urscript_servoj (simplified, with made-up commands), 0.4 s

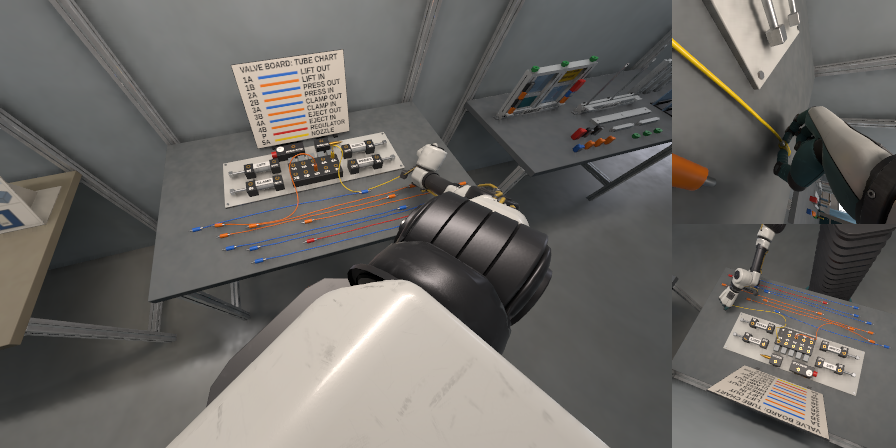R joints -11 53 53 1 -31 34, 236 -797 12, -33 -51 -79, 85 -53 -1, 3, tips 17 34 106, 19 58 108, 7 44 64, -10 43 57, -22 41 52. Torso joints 429. Base. Head -45 60. Camera 38 -54 695, 35 -35 -87, -71 -71 0
servoj([-0.1949, 0.9202, 0.9256, 0.0237, -0.5450, 0.5881])
rq_move(248)
set_thumb([0.017, 0.034, 0.106])
set_index([0.019, 0.058, 0.108])
set_middle([0.007, 0.044, 0.064])
set_ring([-0.010, 0.043, 0.057])
set_little([-0.022, 0.041, 0.052])
set_torso([0.429])
set_base([0.000, 0.000, 0.0000])
set_head([-0.7837, 1.0468])

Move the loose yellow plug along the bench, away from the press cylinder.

servoj([-0.0965, 0.8874, 0.7667, 0.0038, -0.4436, 0.5246])
rq_move(255)
set_thumb([0.018, 0.038, 0.104])
set_index([0.019, 0.053, 0.106])
set_middle([0.007, 0.045, 0.063])
set_ring([-0.011, 0.043, 0.056])
set_little([-0.022, 0.041, 0.051])
set_base([0.000, 0.000, -0.0001])
